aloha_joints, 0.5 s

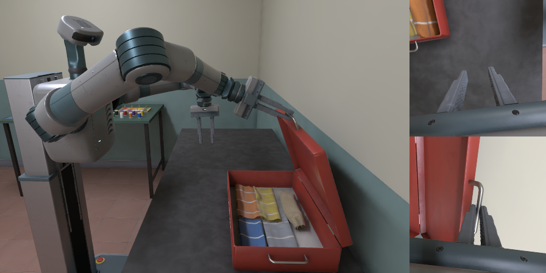R joints 121 28 -118 107 -139 63 10, 802 -122 404, 92 1 -39, 39 0 92, 10. L joints 95 50 -89 123 -87 88 -16, 516 219 192, 5 -7 -100, -100 -1 -5, 44. Torso joints 675. Base. Camera 584 -1028 625, -6 95 -31, 100 6 -1
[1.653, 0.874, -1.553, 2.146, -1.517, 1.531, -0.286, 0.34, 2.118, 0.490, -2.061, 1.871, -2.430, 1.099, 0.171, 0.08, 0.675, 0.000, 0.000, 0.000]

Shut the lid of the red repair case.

[1.653, 0.874, -1.553, 2.144, -1.517, 1.531, -0.288, 0.34, 2.137, 0.511, -2.050, 1.968, -2.345, 1.153, 0.165, 0.06, 0.675, 0.000, 0.000, 0.000]
